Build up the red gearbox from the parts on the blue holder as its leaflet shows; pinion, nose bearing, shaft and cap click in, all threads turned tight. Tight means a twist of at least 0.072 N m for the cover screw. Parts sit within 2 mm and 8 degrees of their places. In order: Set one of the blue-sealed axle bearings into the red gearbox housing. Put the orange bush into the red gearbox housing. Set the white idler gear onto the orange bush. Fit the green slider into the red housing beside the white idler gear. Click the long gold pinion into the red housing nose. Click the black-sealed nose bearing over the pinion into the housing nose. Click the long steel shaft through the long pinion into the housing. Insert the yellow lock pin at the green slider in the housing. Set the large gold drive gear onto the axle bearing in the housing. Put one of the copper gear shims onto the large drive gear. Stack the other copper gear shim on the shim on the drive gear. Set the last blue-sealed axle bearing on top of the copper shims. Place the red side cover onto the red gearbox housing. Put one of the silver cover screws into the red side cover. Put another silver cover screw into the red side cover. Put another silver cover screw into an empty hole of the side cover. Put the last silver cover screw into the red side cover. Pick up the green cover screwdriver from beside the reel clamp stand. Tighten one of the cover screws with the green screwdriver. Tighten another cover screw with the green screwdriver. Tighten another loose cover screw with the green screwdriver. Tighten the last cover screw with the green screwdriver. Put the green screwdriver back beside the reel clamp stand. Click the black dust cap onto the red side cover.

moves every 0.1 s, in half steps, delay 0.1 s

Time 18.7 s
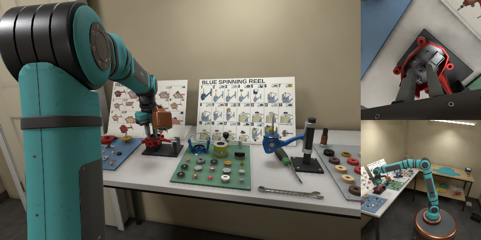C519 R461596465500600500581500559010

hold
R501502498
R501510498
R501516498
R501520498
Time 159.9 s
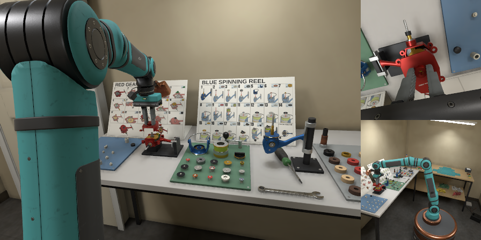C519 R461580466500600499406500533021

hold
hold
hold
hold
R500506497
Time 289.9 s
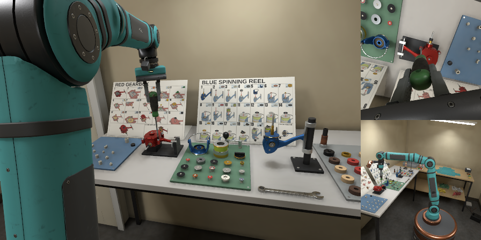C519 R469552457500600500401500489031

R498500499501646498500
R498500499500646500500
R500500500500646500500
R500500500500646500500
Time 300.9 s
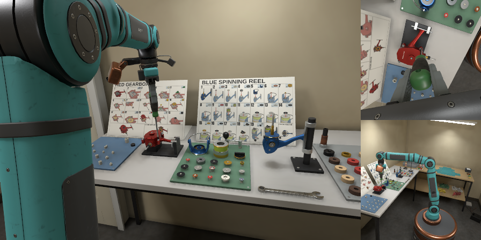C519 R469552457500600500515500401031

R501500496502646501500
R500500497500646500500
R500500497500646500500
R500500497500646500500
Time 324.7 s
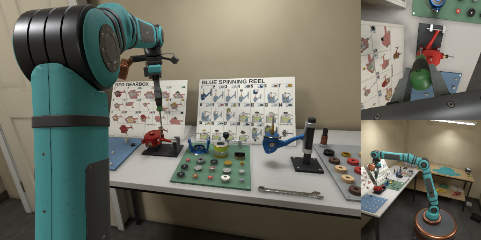C519 R472551473500600501517501401031

R500500500498390499500
R500504497500436500500
R500504497500506500500
R501502498500570500500
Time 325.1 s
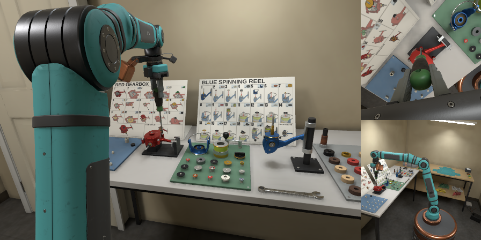C519 R472551473500600500566500425031

R501500498500614500500
R502500497500636500500
R501500496502642501500
R501500496502644501500
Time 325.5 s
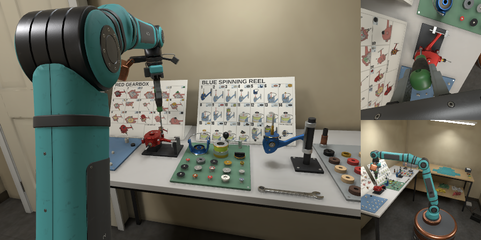C519 R472551473500600500514500401031

R501500496500646500500
R500500497500646500500
R500500497500646500500
R498500496501646498500
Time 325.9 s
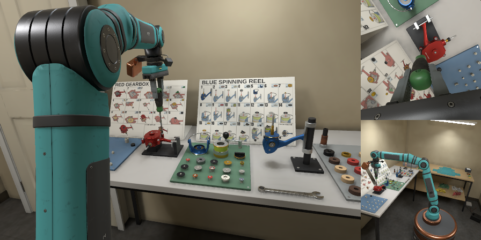C519 R472551473500600500439500421031

R498500496501646498500
R498500496501648498500
R500500497500648500500
R500500497500646500500
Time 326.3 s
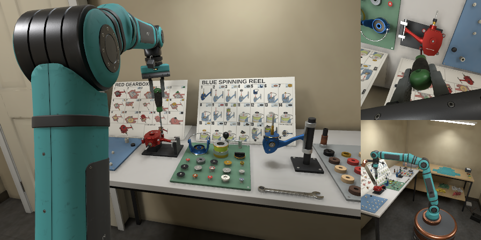C519 R471551473500600500401500490031

R498500499500646500500
R498500499500646500500
R498500499500646500500
R500500500500646500500
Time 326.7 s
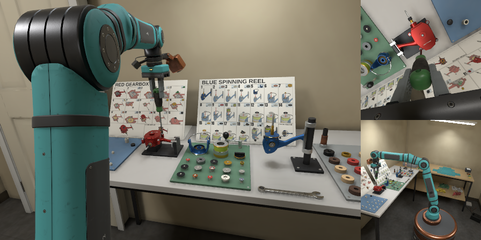C519 R471551473500600500424500564031

R500500500500646500500
R500500500500646500500
R500500500501648498500
R500500500501648498500
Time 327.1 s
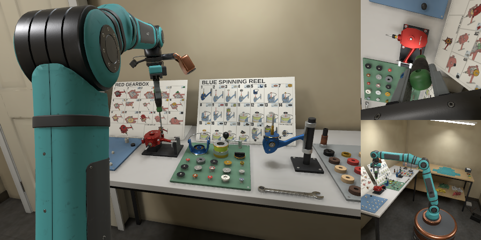C519 R471551473500600500493500600031

R500500500500646500500
R503500500500646500500
R503500500500618500500
R501500498500576500500
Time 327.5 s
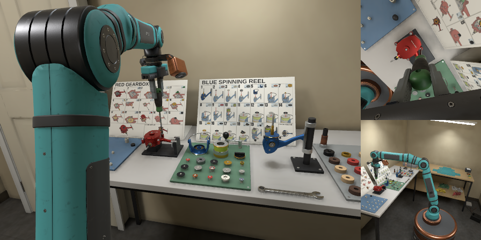C519 R471552473500600500567500574031

hold
hold
hold
hold
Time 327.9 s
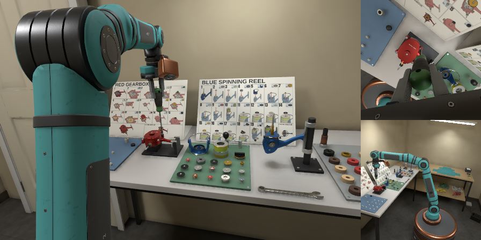C519 R471552473500600500582500557031

hold
R501494498
R501490498500492500500
R500490497500456500500
R501492496503412500500
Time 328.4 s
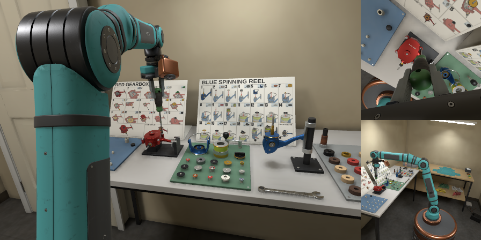C519 R471551473500600499581500558031

R501494496503378500500
R501496496502362501500
R500498497500358500500
R500498497500356500500
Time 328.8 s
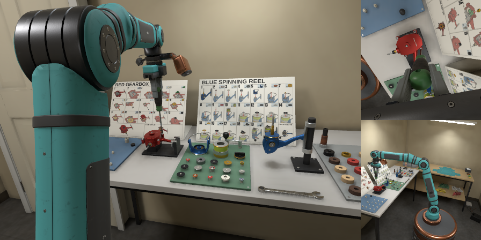C519 R471551473500600500530500595031

R500498497501356498500
R501496496501354498500
R501496496502354501500
R501496496500354500500
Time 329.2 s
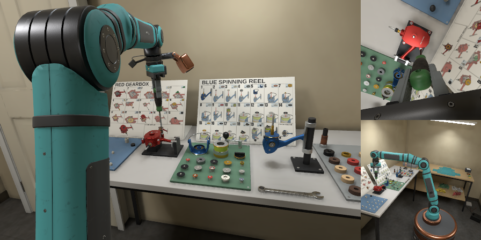C519 R471551473501600500452500588031

R502498497500354500500
R502498497500354500500
R502496497502354501500
R502496497502356501500
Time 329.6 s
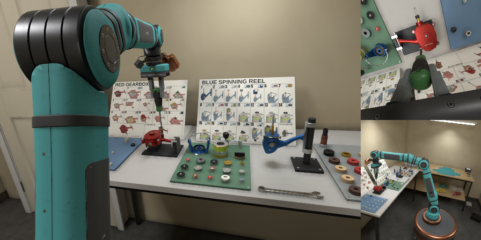C519 R471551473501600500404501526031

R502496497500356500500
R502496497500354500500
R501498498499354502500
R501498498499354502500
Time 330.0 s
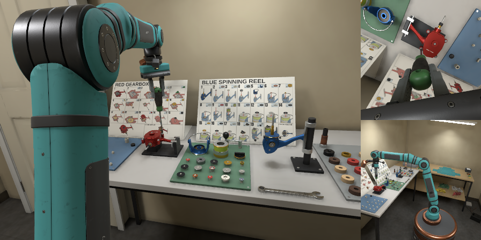C519 R472551473501600501414501449031

R501498498499354502500
R501496498500354500500
R501496498500354500500
R501496498500356500500
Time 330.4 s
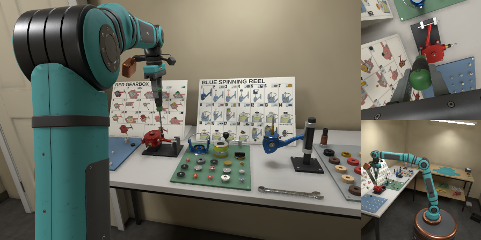C519 R472551473500600501477501403031

R501496498498356499500
R501498498498358499500
R501500498498390499500
R501504498
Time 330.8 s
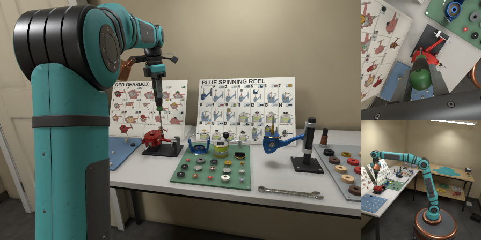C519 R472551473500600500553500415031

R501504498500506500500
R501502498500570500500
R501500498500614500500
R501500496500636500500
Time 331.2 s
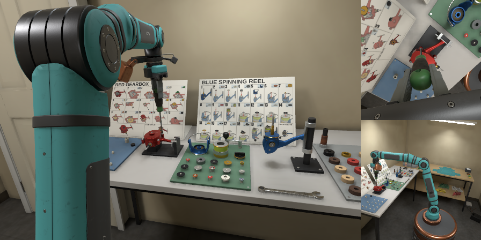C519 R472552473500600500549500413031

R501500496500642500500
R501500496500644500500
R501500496500646500500
R501500496500646500500
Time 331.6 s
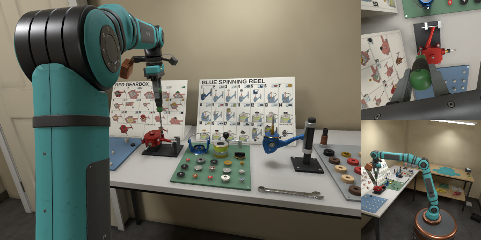C519 R472552473500600500475500403031

R498500496501646498500
R498500496501646498500
R498500496501648498500
R500500497500648500500
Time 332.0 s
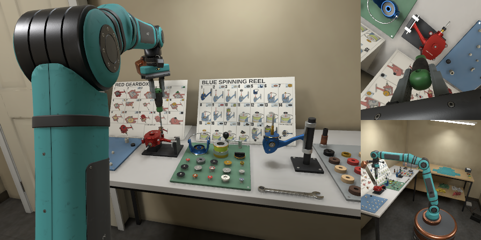C519 R472552473500600500413500451031

R500500497500648500500
R498500499500646500500
R498500499500646500500
R498500499501646498500
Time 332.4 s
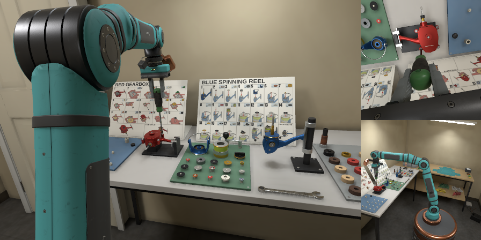C519 R471552473500600500404500529031

R498500499500646500500
R500500500500646500500
R500500500500646500500
R500500500500646500500
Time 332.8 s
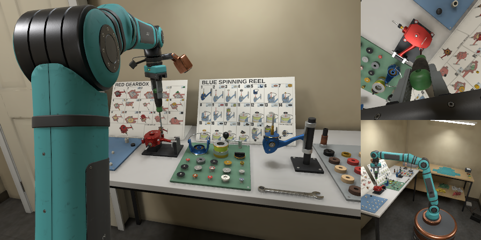C519 R471552473500600500455500589031

R500500500501648498500
R500500500501648498500
R501500498500646500500
R503500500500646500500
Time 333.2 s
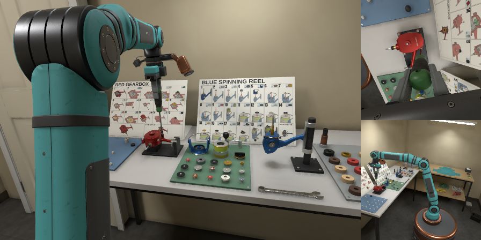C519 R471552473500600500533500594031

R503500500500618500500
R501500498500576500500
hold
hold
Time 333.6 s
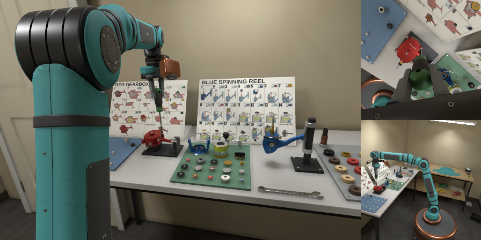C519 R471552473500600500580500559031

hold
hold
hold
R501494498
R501490498500492500500
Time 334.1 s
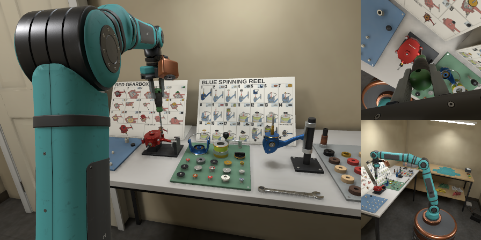C519 R471552473500600500582500557031

R500490497500456500500
R500492497500412500500
R500496497501378498500
R500496497503364500500
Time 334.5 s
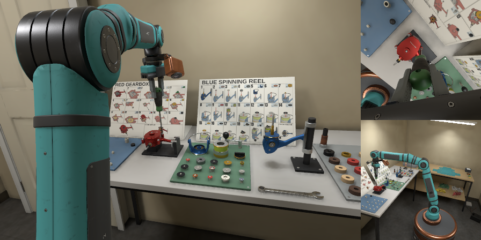C519 R471551473500600499564500577031

R501496496502358501500
R501496496500356500500
R501498496500354500500
R500498497500354500500
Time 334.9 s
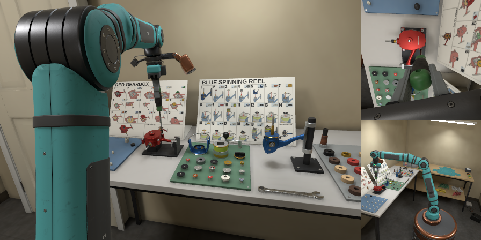C519 R471551473500600500491500600031

R501496496502354501500
R501496496502354501500
R502496497502356501500
R502498497500356500500
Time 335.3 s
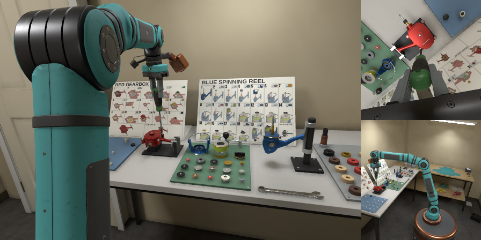C519 R471551473500600500422500562031

R502498497500354500500
R502498497500354500500
R502496497502354501500
R502496497502354501500
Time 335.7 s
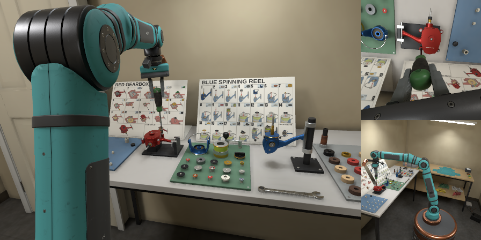C519 R471551473501600500401501487031

R502496497499354502500
R501496498500354500500
R501498498500356500500
R501498498500356500500
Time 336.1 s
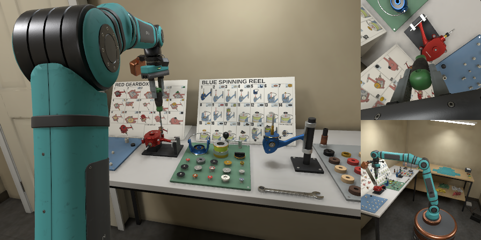C519 R472551473500600500441501419031

R501496498498354499500
R503496500498354499500
R502496501497354500500
R500498500497358500500
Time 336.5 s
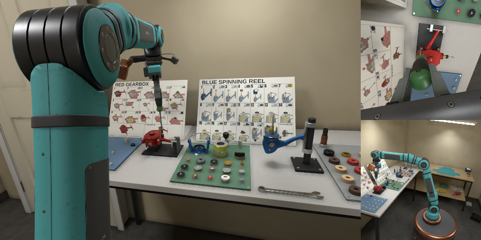C519 R472551473501600501517501401031

R501500498500390500500
R500504497500438500500
R501504496500508500500
R501502498500570500500
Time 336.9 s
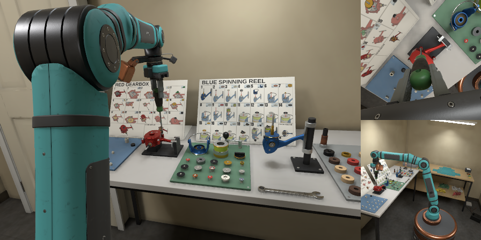C519 R472551473500600500566500425031

R501500498500612500500
R502500497500634500500
R501500496500642500500
R501500496500646500500
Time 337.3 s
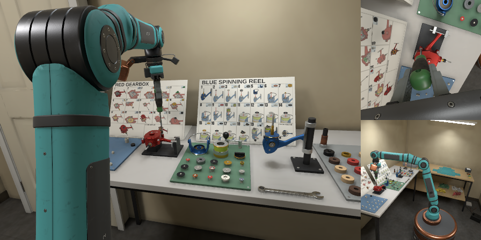C519 R472552473500600500514500401031

R501500496500646500500
R500500497500646500500
R498500496501646498500
R498500496501648498500
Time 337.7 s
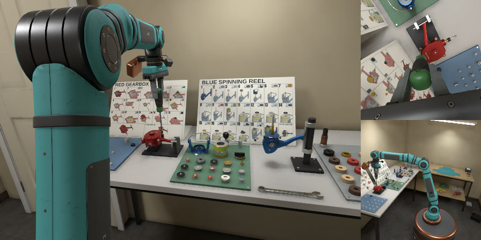C519 R472552473500600500439500421031

R498500496501648498500
R500500497500648500500
R500500497500646500500
R500500497500646500500
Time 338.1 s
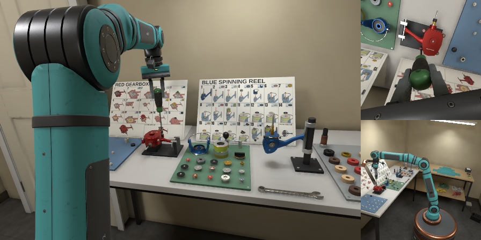C519 R472552473500600500401500490031

R498500499501646498500
R498500499500646500500
R498500499500648500500
R500500500500648500500
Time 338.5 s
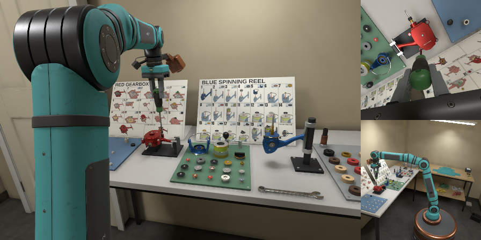C519 R471552473500600500423500564031

R500500500500648500500
R500500500500646500500
R500500500500646500500
R500500500500646500500
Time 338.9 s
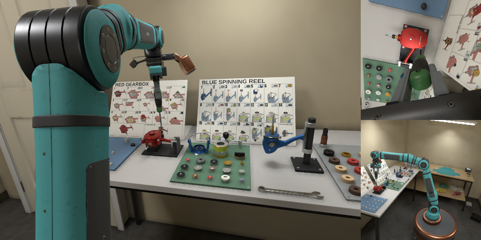C519 R471552473500600500493500600031

R500500500500646500500
R500500500500646500500
R501500498500620500500
R501500498500576500500
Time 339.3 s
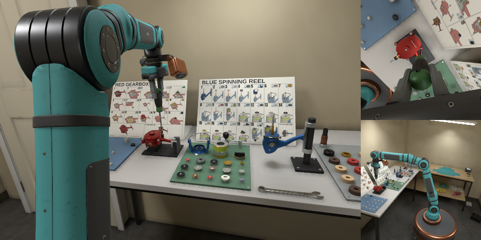C519 R471552473500600500567500575031

hold
hold
hold
hold
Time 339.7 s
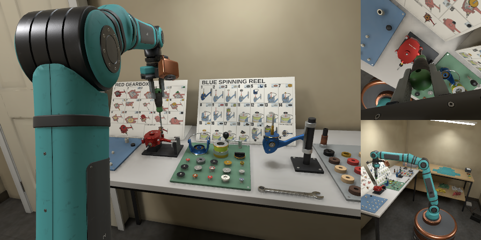C519 R471552473500600500582500557031

hold
R501494498
R500492497500494500500
R500490497500456500500
R500492497503412500500
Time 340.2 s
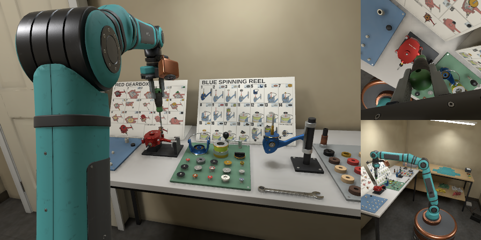C519 R471552473500600499581500559031

R500494497502378501500
R500496497500364500500
R501498496500358500500
R501498496501356498500
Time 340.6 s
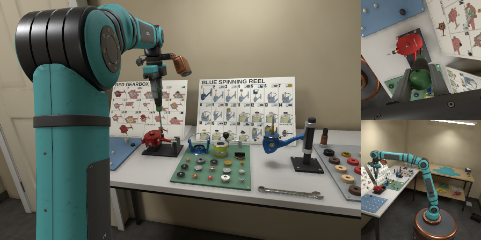C519 R471551473500600499530501595031

R501496496503354500500
R501496496502354501500
R501496496500354500500
R501498496500356500500
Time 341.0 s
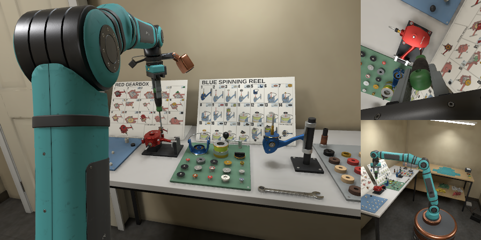C519 R471551473500600500452500588031

R501496496500356500500
R502496497502354501500
R502496497502354501500
R502498497502354501500
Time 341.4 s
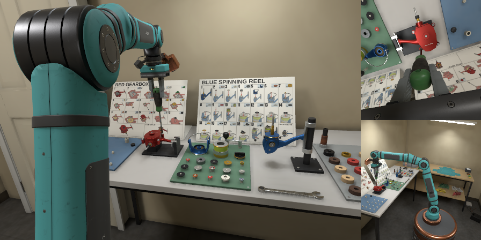C519 R471551473501600500404501527031

R502498497500354500500
R502496497500354500500
R503496500500354500500
R503496500499356502500
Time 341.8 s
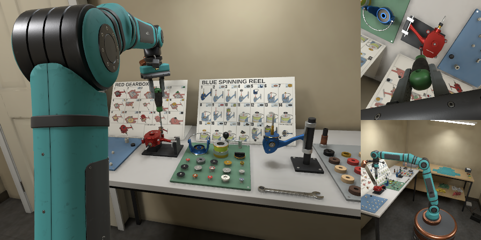C519 R471551473501600500414501449031

R503496500499356502500
R501498498499356502500
R501498498500354500500
R501498498500354500500
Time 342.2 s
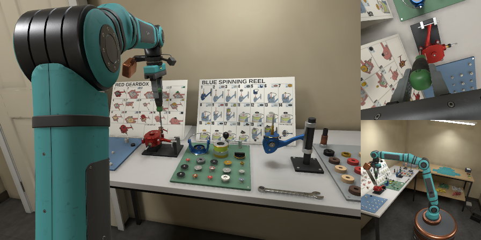C519 R472551473500600500467500406031

R501496498498354499500
R500496500498358499500
R500500500498390499500
R501504498500436500500
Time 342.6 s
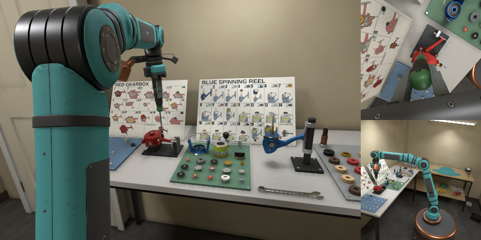C519 R472551473500600500553500415031

R501504498500506500500
R502502497500570500500
R501500496500614500500
R501500496500634500500
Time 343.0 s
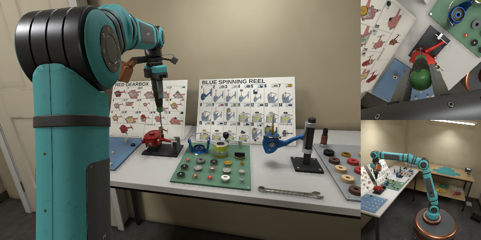C519 R472552473500600500549500413031

R501500496500642500500
R501500496500644500500
R501500496500646500500
R498500496500646500500
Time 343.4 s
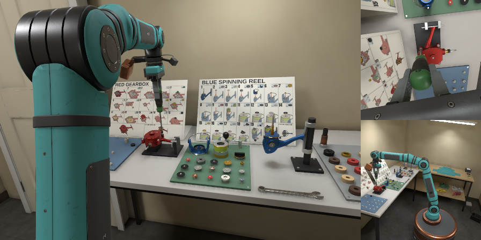C519 R472552473500600500475500403031

R498500496501646498500
R498500496501646498500
R498500496500646500500
R500500497502646501500
